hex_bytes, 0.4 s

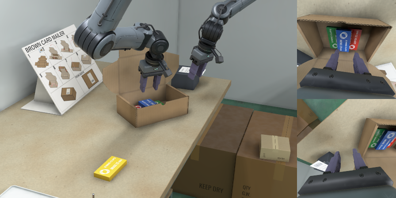R 201 585 1587, -24 95 22, -70 -2 -71, 40. L 8 597 1472, -13 95 30, -91 0 -41, 45. Base. Camera 1517, 0 40 92, 100 -1 0

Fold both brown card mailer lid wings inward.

77F7F971A6F37D65199417A3A1968E9347CDB33942800800800
